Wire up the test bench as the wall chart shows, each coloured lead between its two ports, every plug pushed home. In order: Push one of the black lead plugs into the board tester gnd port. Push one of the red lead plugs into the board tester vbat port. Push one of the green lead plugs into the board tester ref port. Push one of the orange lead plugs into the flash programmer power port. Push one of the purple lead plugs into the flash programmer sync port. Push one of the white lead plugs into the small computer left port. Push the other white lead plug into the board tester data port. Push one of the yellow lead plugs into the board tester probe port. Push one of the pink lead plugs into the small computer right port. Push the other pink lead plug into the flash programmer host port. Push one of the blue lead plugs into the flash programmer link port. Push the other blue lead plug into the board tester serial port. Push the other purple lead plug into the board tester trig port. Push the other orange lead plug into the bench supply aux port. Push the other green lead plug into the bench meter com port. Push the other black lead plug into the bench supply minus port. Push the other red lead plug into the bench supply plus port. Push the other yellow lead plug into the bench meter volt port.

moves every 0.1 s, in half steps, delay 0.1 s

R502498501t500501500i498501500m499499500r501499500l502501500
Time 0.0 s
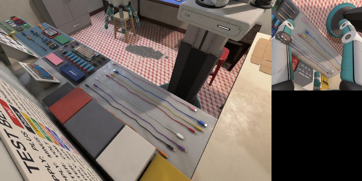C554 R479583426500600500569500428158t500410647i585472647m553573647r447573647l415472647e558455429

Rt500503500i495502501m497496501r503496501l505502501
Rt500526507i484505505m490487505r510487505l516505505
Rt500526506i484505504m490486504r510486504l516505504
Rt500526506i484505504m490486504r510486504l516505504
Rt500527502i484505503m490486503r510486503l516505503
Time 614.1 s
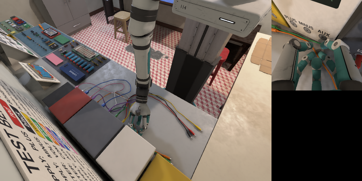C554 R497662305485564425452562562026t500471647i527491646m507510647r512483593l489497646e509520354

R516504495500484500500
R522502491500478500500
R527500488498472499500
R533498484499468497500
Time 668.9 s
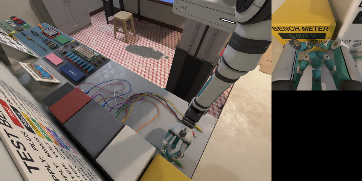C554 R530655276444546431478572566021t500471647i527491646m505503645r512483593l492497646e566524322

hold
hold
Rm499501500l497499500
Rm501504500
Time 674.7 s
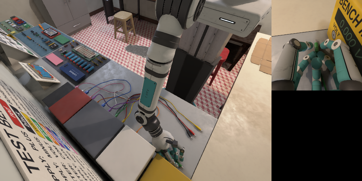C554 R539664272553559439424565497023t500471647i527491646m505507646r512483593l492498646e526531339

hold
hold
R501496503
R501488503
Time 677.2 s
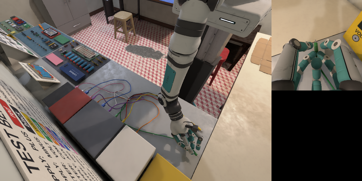C554 R557657284538558428427567515023t500471647i527491646m505507647r512483593l492497647e535519332

R504496531498540499500
R498496525500538500500
R493496521499538502500
R490496516497540501500l503501498
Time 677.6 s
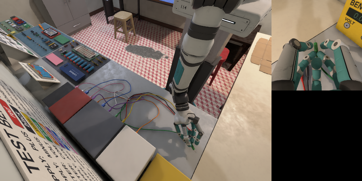C554 R558656290516557420434567534023t500471647i527491646m505507647r512483593l492497647e542519329

R488496515497540501500
R487496513498538499500
R487496513500538500500l502501499
R488496511500540500500
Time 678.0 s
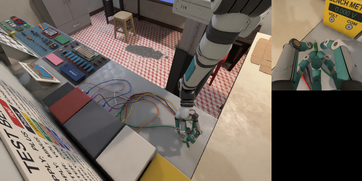C554 R554655293493556418446567551023t500471647i527491646m505507647r512483593l492497646e553520325

R487494508497540501500
R485496501497540501500l504502498
R479498493499540502500l506503497
R474498483499540502500l505502497
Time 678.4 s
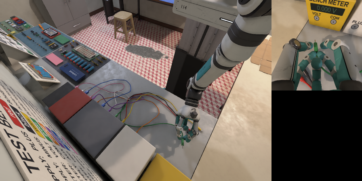C554 R550655294470556423463567564023t500471647i527491646m505507647r512483593l492497646e566520322

R472498478500538500500l503501498
R469498473500536500500l502501499
R468496470499534502500
R467498467497528501500l502501499
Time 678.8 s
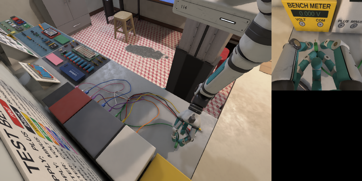C554 R544655290450556434481567572023t500471647i527491646m505507647r512483593l493497646e575519322

R467498466498520499500
R469498468500510500500
R476498473500504500500
R482498483
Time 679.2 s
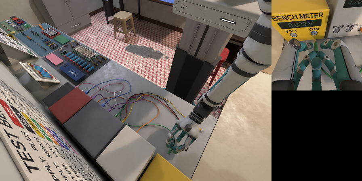C554 R536655283440555442492568573023t500471647i527491646m505507647r512483593l492497647e574519322

R489498490
hold
hold
hold
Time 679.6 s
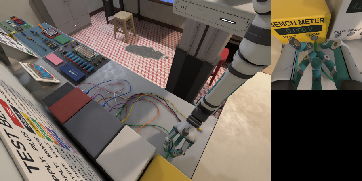C554 R534655280440555443492568573023t500471647i527491646m505507647r512483593l492497647e572519322

R499498502
R498498499
hold
R498496499
R497496497
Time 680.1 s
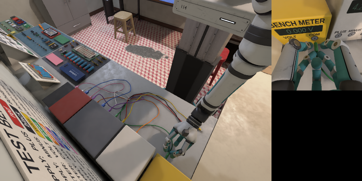C554 R533655279440555442492568573023t500471647i527491646m505507647r512483593l492497647e572519322

R495498496
R494498498
R496498499
hold
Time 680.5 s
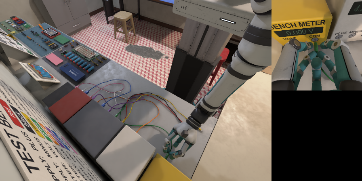C554 R533655278440555443492568573023t500471647i527491646m505507647r512483593l492497647e571519322

R498498499l503501498
Rl504501497
hold
Rl506502496
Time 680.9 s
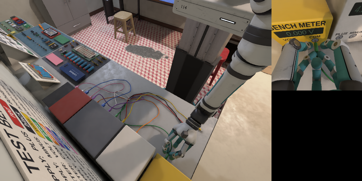C554 R532655278440555443492568573023t500471647i527491646m505507647r512483593l492498646e571519322

Rl507502496
R497498501500498500500
R494498498500486500500l506502497
R491496497500476500500
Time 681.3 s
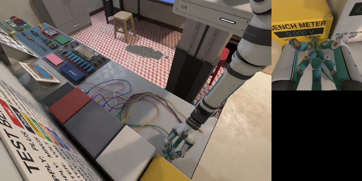C554 R532655278440555442492568573023t500471647i527491646m505507647r512483593l493498646e570519322

R489496494500480500500m498497498
R490496492m498495497l506500497
R491496490m498494496
R491494489m498492496l507499497
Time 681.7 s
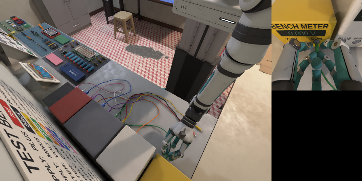C554 R531655277447556436483567572023t500471647i527491646m505507647r512483593l493499646e565518323

R490494486
R488494485m499492496l506499497
R489494483
R487494483
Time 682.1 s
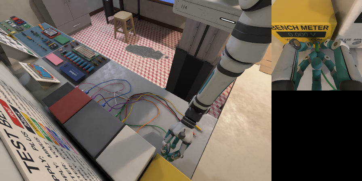C554 R530655276448556436483567573023t500471647i527491646m504508646r512483593l493499646e564518323

R487496483
R489498488
R496498494
R499498497
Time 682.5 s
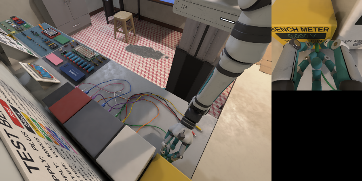C554 R530655275448556436483567573023t500471647i527491646m504508646r512483593l493499646e563518323

R503500503
R506500508
Rl505501497
Rl505501497
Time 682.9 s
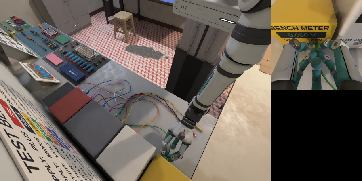C554 R530655276447556436483567572023t500471647i527491646m506505646r512483593l494496645e564518323

Rl504501498
Rm498495497
Rl504501498
Rm499505501l496502500
hold
Rm499506501
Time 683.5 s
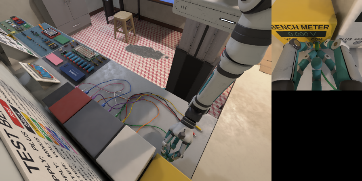C554 R531655276447556436483567572023t500471647i527491646m507503645r512483593l494495646e564519323

Rm501504501l496500501
R501498503
hold
hold
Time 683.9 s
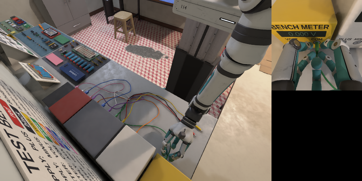C554 R531655276447556436483567572025t500471647i527491646m507510646r512483593l489496646e565518323

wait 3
R502492505
R505486510
R513480517500496500500
R520476528500492500500
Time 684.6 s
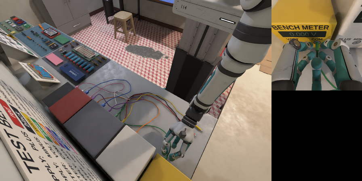C554 R531654277447556436483567572026t500471647i527491646m507510647r512483593l489496646e565517323

R526472536498486499500
R531474545500480500500
R532480547500472500500
R531488546500466500500
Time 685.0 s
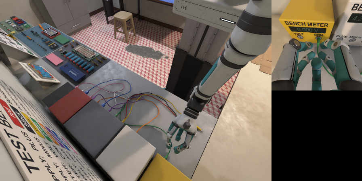C554 R537649284454556431476567570026t500471647i527491646m507510647r512483593l489496646e565512323

R528494541503464499500
R526496536503464499500
R522498533503464499500
R522500533503462499500
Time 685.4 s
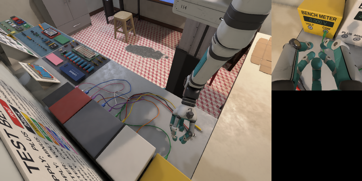C554 R544647292473557422459566563026t500471647i527491646m507510647r512483593l489496646e557511325

R522500533503462499500
R522502533503462499500
R523504531503462499500
R525508532504462499500
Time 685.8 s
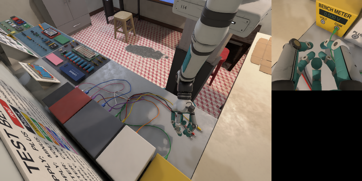C554 R549648299495559419444565551026t500471647i527491646m507510647r512483593l489496646e544511329

R527514532504462499500
R528520531502462501500
R525522526502466501500
R522518522502472501500
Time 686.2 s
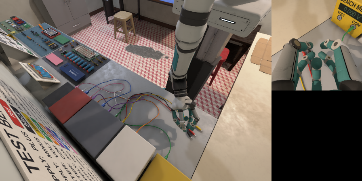C554 R556651305516561423432564536026t500471647i527491646m507510647r512483593l489496646e534513334

R516514516501480498500
R511510512501488498500
R504504506500494500500
hold
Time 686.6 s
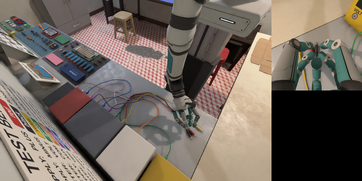C554 R560654308528562426427564525026t500471647i527491646m507510647r512483593l489496646e530516336

hold
hold
R503502491508500503500
R508508477517502506500
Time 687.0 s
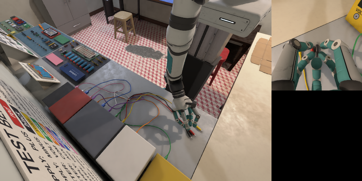C554 R560655308529562427427563525026t500471647i527491646m507510647r512483593l489496646e530517336

R515514463525502508500
R517518457528502510500
R512518464525502508500
R506516481515502505500
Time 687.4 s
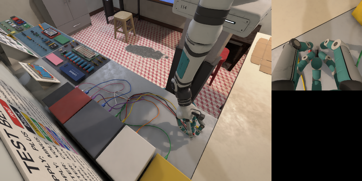C554 R563659300524576439423553536026t500471647i527491646m507510647r512483593l489496646e542511330

R498516493
R494514500500504500500
R485508499496508501500
R480502495494510500500
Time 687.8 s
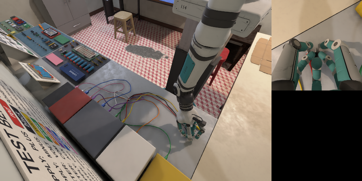C554 R562662298521578442424551540026t500471647i527491646m507510647r512483593l489496646e546511328

R479500495492510497500
R480498497492510497500
R484488505492508499500l499501501
R491478514492508499500
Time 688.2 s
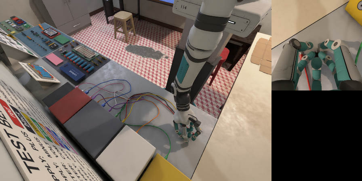C554 R558662297518575436428554543026t500471647i527491646m507510647r512483593l489496646e543514329

R497472533490514499500
R501472547486518497500l501500500
R503478547484516497500
R502484537488514498500
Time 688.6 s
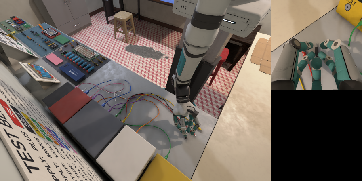C554 R557657304512569429433559546026t500471647i527491646m507510647r512483593l488497647e541513330

R502492520492508499500
R501496509
hold
R499498502
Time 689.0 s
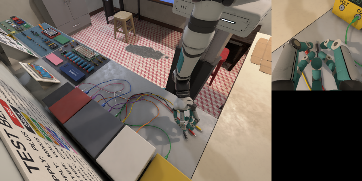C554 R557655307509566425436561546026t500471647i527491646m507510647r512483593l489497647e540516330

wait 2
R498510499504496501500
R497524497508492501500
R498532495508490501500
R498530493506492502500
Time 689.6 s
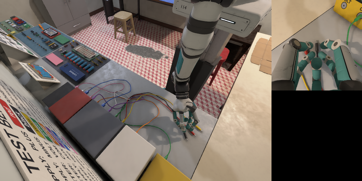C554 R557658306511568427434560546026t500471647i527491646m507510647r512483593l489497647e539517330

R500524494
R502516494
R501508498
R500504500l498500500
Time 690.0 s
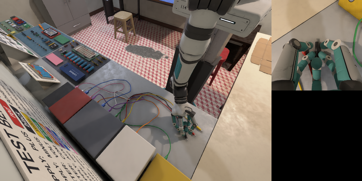C554 R557664304513570429432558545025t500471647i527491646m507510646r512483593l490496647e540520330

Rm499502501l496501500
Rm498503501l496503500
R501502503m498505502l494504501
Rm498506502l494504502
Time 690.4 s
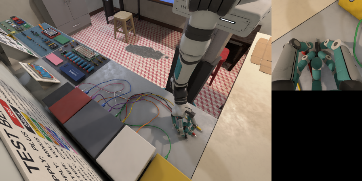C554 R557664304513570429432558545024t500471647i527491646m507508646r512483593l490495645e540521330

Rm494500499l502506499
hold
Rm494500499
Rm494500499l502506499
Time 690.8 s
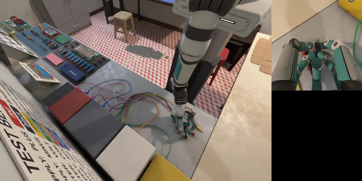C554 R557664304513570429432558545023t500471647i527491646m505507645r512483593l491497645e540521330

hold
hold
hold
hold
